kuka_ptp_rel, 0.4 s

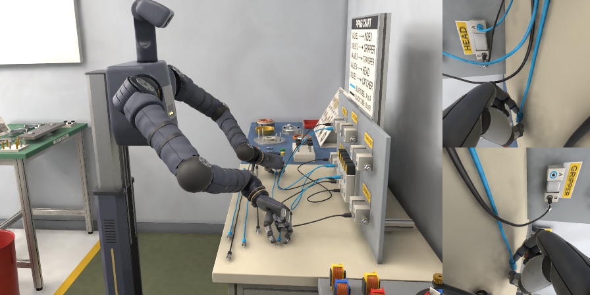R joints 50 40 -92 102 -1 -104 61, 491 -301 10, -1 -76 -64, 99 -8 8, 7, tips 12 31 124, 15 64 125, 7 43 74, -10 40 66, -21 39 60. L joints 44 48 -87 107 -9 -95 55, 489 330 10, 10 76 -64, -99 6 -8, 8, tips 11 -31 124, 15 -64 125, 6 -44 74, -10 -40 66, -22 -39 59. Torso joints 771. Base. Camera 473 -1475 604, -12 96 -26, 99 11 -3

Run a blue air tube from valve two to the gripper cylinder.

R: GRIP(0.0)
R: SET_thumb({thumb_x -0.1, thumb_y 5.3, thumb_z 0.9})
R: SET_index({index_x 1.1, index_y -5.2, index_z 0.5})
L: GRIP(0.0)
L: SET_thumb({thumb_x 0.2, thumb_y -7.1, thumb_z 0.9})
L: SET_index({index_x 1.1, index_y 5.8, index_z 0.2})
